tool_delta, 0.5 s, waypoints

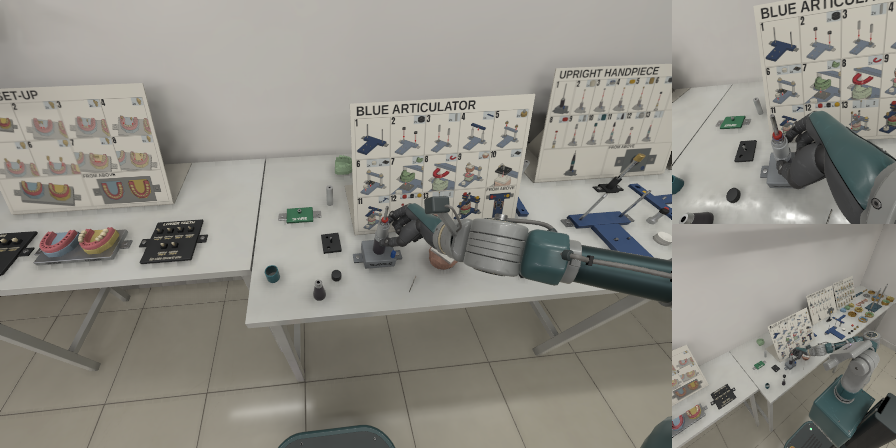R 97 437 349, -68 73 10, 16 1 99, 7, tips 10 35 122, 17 69 125, 7 45 63, -10 43 56, -22 42 51. Base. Head -6 49. Camera 523, 0 75 66, 100 0 0

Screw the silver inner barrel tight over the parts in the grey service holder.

R498503499488500512493t517540477i507454474m500500500r500500500l501499501 B500500499
